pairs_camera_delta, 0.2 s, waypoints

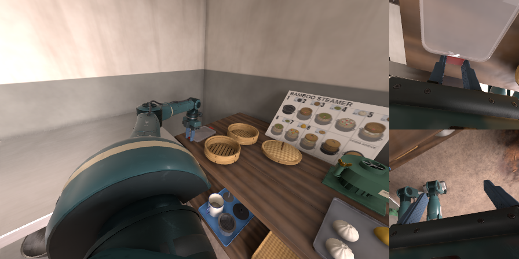R 458 393 -122, 0 87 50, 42 45 -78, 110. L -31 49 786, -12 91 39, 65 37 -66, 31. Base. Head 65 30. Camera 454, 0 -87 -50

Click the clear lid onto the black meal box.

R: position x=+0 y=+0 z=+0 | L: position x=+0 y=-20 z=-12 rotation rx=+0.1 ry=+0.0 rz=-0.1 grip=-9
